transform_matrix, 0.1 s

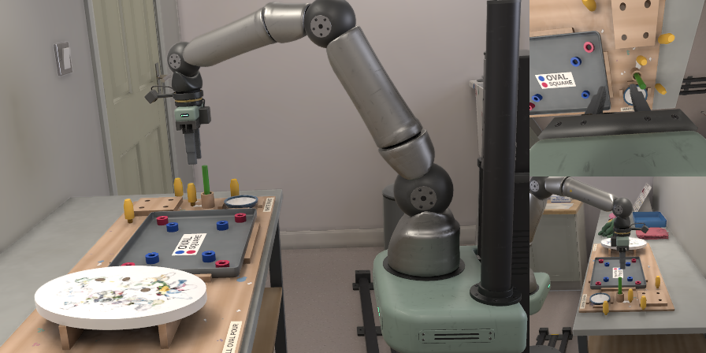R 537 -178 974, 0 0 -100, 0 -100 0, 44. Base. Camera 226 1272 1317, 10 -96 -26, -99 -8 -7
matrix: 1.000 0.001 -0.004 0.537 0.001 -1.000 0.003 -0.178 -0.004 -0.003 -1.000 0.974; gripper: 0.044
base: 0.000 0.000 0.000

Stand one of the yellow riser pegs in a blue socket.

matrix: 1.000 0.000 0.000 0.556 0.000 -1.000 0.000 -0.222 0.000 0.000 -1.000 0.955
